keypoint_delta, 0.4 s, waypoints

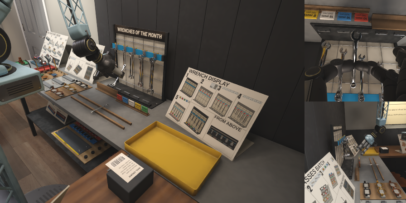R -185 401 1040, 45 70 55, -77 -1 64, 0, tips 0 -13 158, 30 95 176, 0 9 160, -30 95 176. Camera 1437, 1 48 88, 100 -3 0

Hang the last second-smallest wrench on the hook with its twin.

R452538564534405544534406544t500504498i500500500m500493496r500500500
